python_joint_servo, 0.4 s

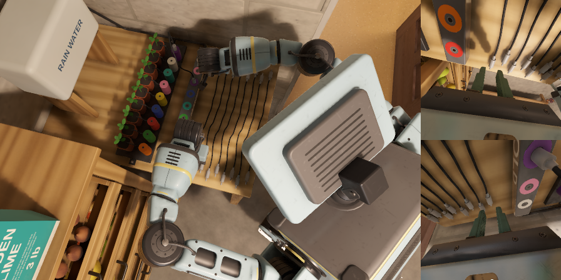R joints 134 7 -113 55 -92 89 -71, 682 -157 61, 19 -40 -89, 89 45 -1, 24. L joints 144 28 -116 97 -70 92 2, 494 190 59, -15 26 -95, -86 -50 0, 24. Torso joints 352. Base. Camera 290 237 1030, 22 -16 -96, -73 -68 -5
right.servo_j([2.335, 0.116, -1.971, 0.954, -1.608, 1.559, -1.241])
right.gripper.move(0.024)
left.servo_j([2.516, 0.490, -2.019, 1.699, -1.226, 1.601, 0.035])
left.gripper.move(0.024)
torso.move(0.352)
base.move(0.000, 0.000, 0.000)

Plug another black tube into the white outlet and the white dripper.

right.servo_j([2.330, 0.127, -2.007, 1.028, -1.670, 1.516, -1.232])
left.servo_j([2.489, 0.462, -2.041, 1.679, -1.239, 1.625, 0.013])
